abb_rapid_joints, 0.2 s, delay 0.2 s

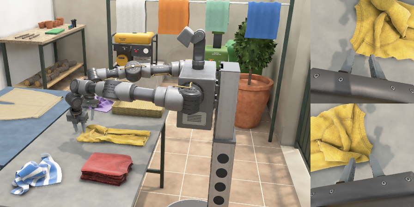R joints 92 -9 -129 20 -63 49 42, 702 -77 79, 1 26 -96, 100 0 1, 35. L joints 93 -4 -119 29 -67 38 41, 692 83 77, 0 -25 -97, -100 0 0, 36. Torso joints 686. Base. Camera -21 1690 923, 16 -92 -37, -98 -18 1
T_ROB_R: MoveAbsJ [91.9,-8.9,-129.2,20.2,-62.9,49.5,42.3], vmax, fine, tool0;
T_ROB_R: g_MoveTo 35.2;
T_ROB_L: MoveAbsJ [93.0,-4.1,-118.7,28.9,-67.3,38.1,40.8], vmax, fine, tool0;
T_ROB_L: g_MoveTo 35.6;
Set_torso [686.5];
Set_base [0.0,0.0,0.0];

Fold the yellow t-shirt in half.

T_ROB_R: MoveAbsJ [91.2,-9.0,-132.9,19.8,-58.5,52.7,45.4], vmax, fine, tool0;
T_ROB_R: g_MoveTo 38.2;
T_ROB_L: MoveAbsJ [92.3,-5.4,-122.1,26.3,-65.2,41.7,41.3], vmax, fine, tool0;
Set_base [-0.2,0.0,0.0];
